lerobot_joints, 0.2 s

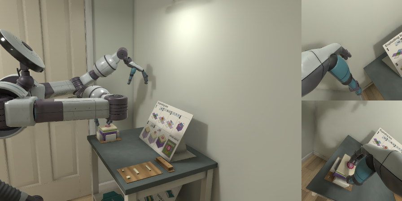R joints 122 5 -91 115 49 -97 100, 572 248 922, 5 1 -100, 99 13 5, 53, tips 21 22 153, 34 95 155, 10 96 156. L joints 116 49 -47 81 62 -93 20, 874 411 1178, 0 0 -100, -100 0 0, 119, tips 22 14 152, 30 -130 154, 6 -130 154. Torso joints 351. Base. Camera 350 -1244 1400, 35 91 -21, 93 -36 2
{"right_j1.pos": 121.6, "right_j2.pos": 5.0, "right_j3.pos": -91.1, "right_j4.pos": 115.0, "right_j5.pos": 49.4, "right_j6.pos": -97.4, "right_j7.pos": 100.2, "right_grip.pos": 44, "right_thumb_x.pos": 21.0, "right_thumb_y.pos": 21.9, "right_thumb_z.pos": 153.5, "right_index_x.pos": 34.2, "right_index_y.pos": 94.6, "right_index_z.pos": 154.9, "right_middle_x.pos": 9.6, "right_middle_y.pos": 95.6, "right_middle_z.pos": 155.5, "left_j1.pos": 116.2, "left_j2.pos": 49.2, "left_j3.pos": -46.5, "left_j4.pos": 80.9, "left_j5.pos": 62.2, "left_j6.pos": -92.5, "left_j7.pos": 20.5, "left_grip.pos": 100, "left_thumb_x.pos": 21.6, "left_thumb_y.pos": 13.6, "left_thumb_z.pos": 151.9, "left_index_x.pos": 29.9, "left_index_y.pos": -129.6, "left_index_z.pos": 153.6, "left_middle_x.pos": 5.8, "left_middle_y.pos": -130.2, "left_middle_z.pos": 154.5, "t1.pos": 351.4, "forward.pos": 0.0, "left.pos": 0.0, "turn_left.pos": 0.0}

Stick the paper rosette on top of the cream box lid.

{"right_j1.pos": 123.7, "right_j2.pos": 4.8, "right_j3.pos": -88.7, "right_j4.pos": 115.5, "right_j5.pos": 52.6, "right_j6.pos": -98.9, "right_j7.pos": 99.9, "right_grip.pos": 60, "right_thumb_x.pos": 21.0, "right_thumb_y.pos": 10.9, "right_thumb_z.pos": 153.5, "right_index_x.pos": 33.2, "right_index_y.pos": 104.6, "right_index_z.pos": 154.9, "right_middle_x.pos": 9.6, "right_middle_y.pos": 105.6, "right_middle_z.pos": 154.5, "left_j1.pos": 116.0, "left_j2.pos": 49.2, "left_j3.pos": -46.5, "left_j4.pos": 81.0, "left_j5.pos": 62.3, "left_j6.pos": -92.4, "left_j7.pos": 20.5, "left_grip.pos": 100, "left_thumb_x.pos": 21.6, "left_thumb_y.pos": 13.5, "left_thumb_z.pos": 151.9, "left_index_x.pos": 29.9, "left_index_y.pos": -129.6, "left_index_z.pos": 153.6, "left_middle_x.pos": 5.8, "left_middle_y.pos": -130.2, "left_middle_z.pos": 154.5, "t1.pos": 352.9, "forward.pos": 0.0, "left.pos": 0.0, "turn_left.pos": 0.0}
